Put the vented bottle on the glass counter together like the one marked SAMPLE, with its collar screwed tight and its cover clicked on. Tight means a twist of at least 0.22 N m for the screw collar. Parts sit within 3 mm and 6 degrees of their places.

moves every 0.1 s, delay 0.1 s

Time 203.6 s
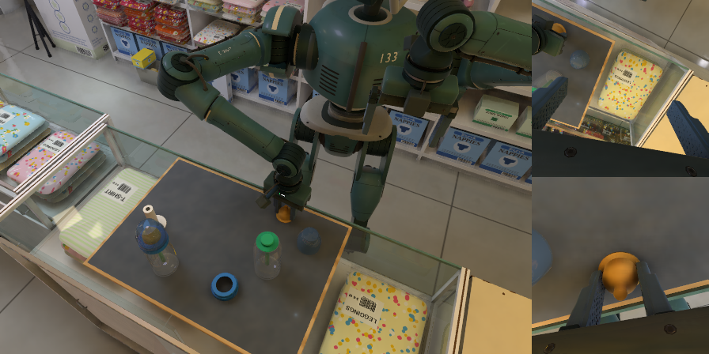C551 R512701381500600500414500551036e453613413 L562616368500600500596500473110e633583374

R499469498e498482507
R498458495
R496452487
R493453480
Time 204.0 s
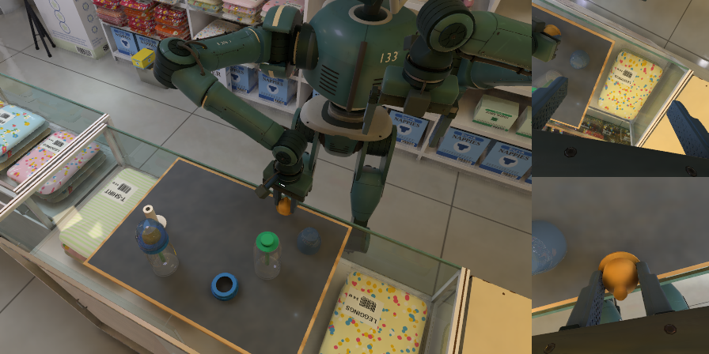C551 R512688380500600500414500551036e452605416 L562616368500600500596500473110e634582374

R491458471
R488463463
R486471457e512493492
R485478454e515496488
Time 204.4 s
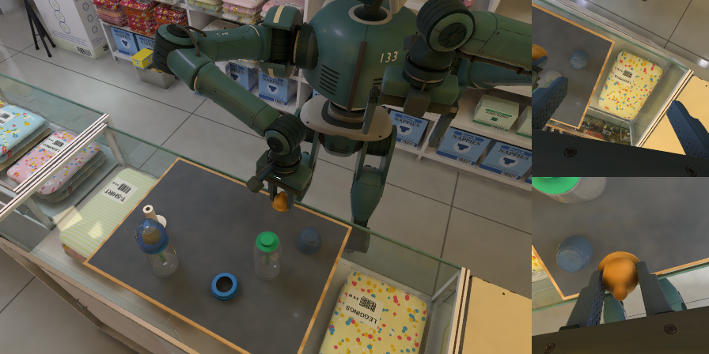C551 R508669368500600501414499552036e453600417 L562616368500600500596500473110e634583374

R486482454e517500485
R487485458499500500500e517502485
R490490468e514503488
R493495480e510502492
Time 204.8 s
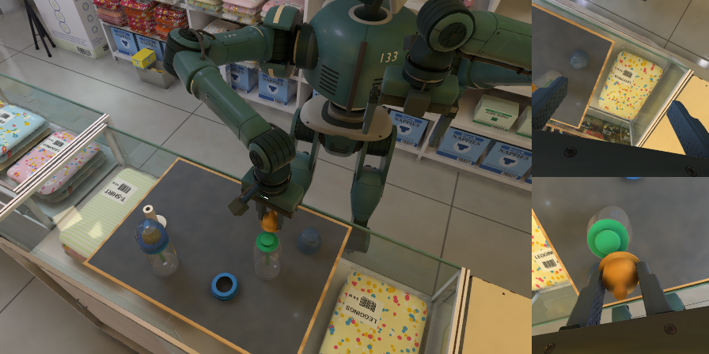C551 R501660348500600501414499552036e461599411 L562616368500600500596500473110e634582374

R496498490e505500497
hold
hold
hold
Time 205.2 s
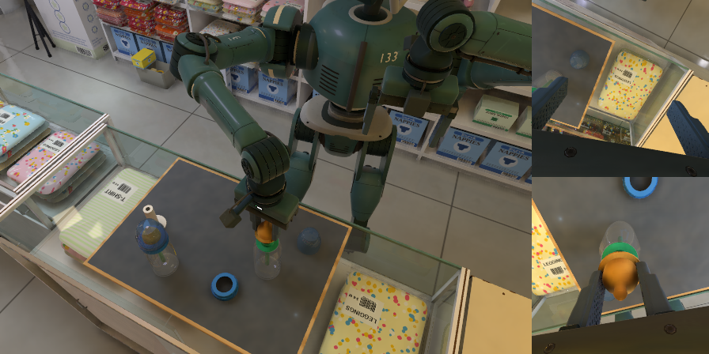C551 R499659342500600500414500552036e463599408 L562616368500600500596500473110e634583374

R501507500
R501515501
R501519501
R500517500
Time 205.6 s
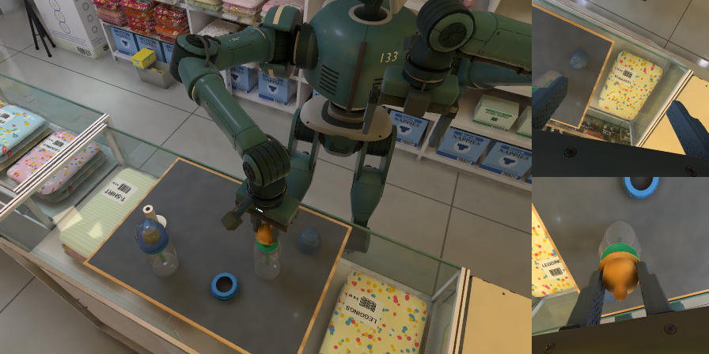C551 R499661343499600500414499552036e463601408 L562616368500600500596500473110e634583374

R500514500
R500509500
R500505500
hold
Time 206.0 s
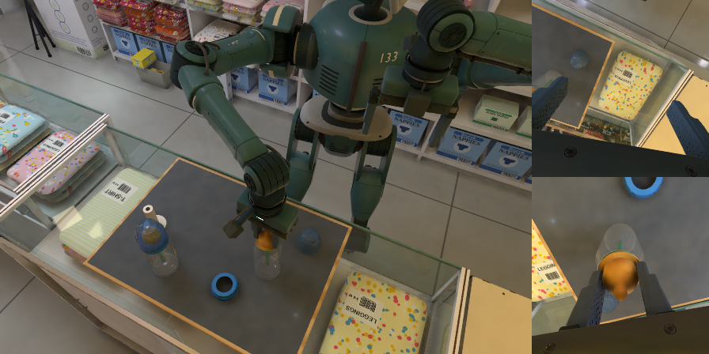C551 R499668343499600500414499552036e463604407 L562616368500600500596500473110e634583374

hold
hold
R500501500500499499514
hold
R500501500500500500500
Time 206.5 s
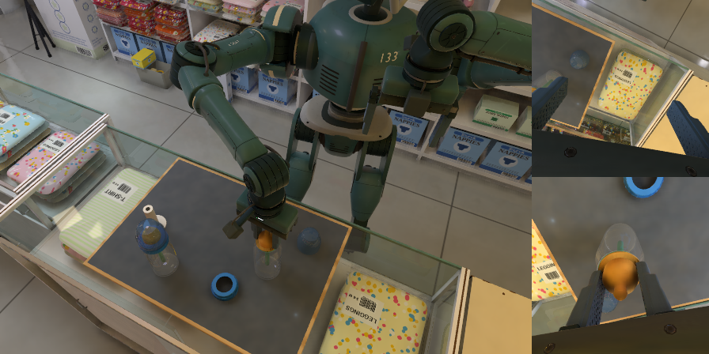C551 R499668343500600500414500551036e462604407 L562616368500600500596500473110e634583374

hold
hold
hold
hold
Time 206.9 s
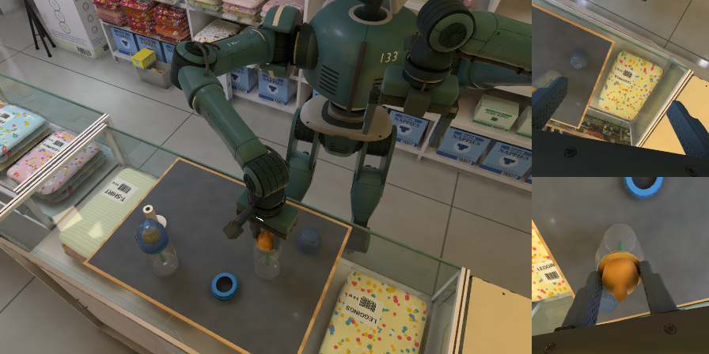C551 R499668343500600500414499551042e463604407 L562616368500600500596500473110e634583374

hold
R500497500
R500491500500499500500
R500480500500497500510
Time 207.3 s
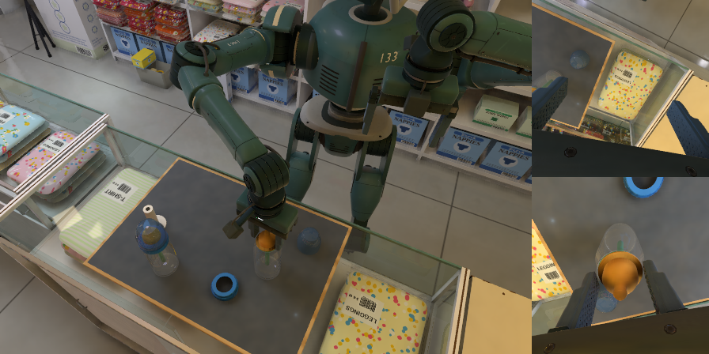C551 R499668343500600500414500551050e462604407 L562616368500600500596500473110e634583374

R500469500500496500500
R492477496500494500514
R481501490500493500500
R473522486500492500511
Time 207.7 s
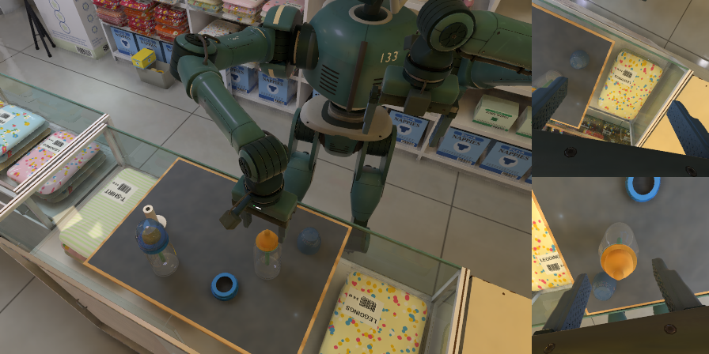C551 R497658342500600500410500544069e463600408 L562616369500600500596500473110e634582374

R471533486500493500500
R472537486500494500500
R473538486499495500500e499521495
R475536487499495500500e501519495
